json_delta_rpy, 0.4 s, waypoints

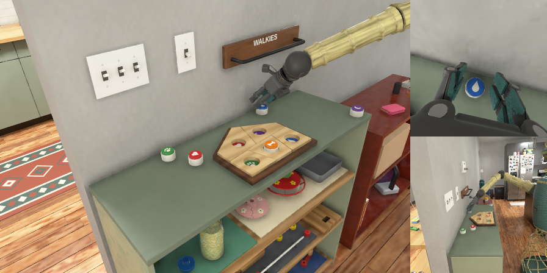R 824 -330 58, 65 -9 -76, -14 -99 0, 59. Base. Camera 199 622 582, 60 -60 -52, -73 -68 -5

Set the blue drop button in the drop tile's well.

{"arm": {"position": {"x": -0.2, "y": -0.3, "z": -11.5}, "rotation": {"roll": 0.0, "pitch": -0.2, "yaw": 0.0}}, "base": {"forward": 0.2, "left": 0.0, "turn_left": 0.0}}
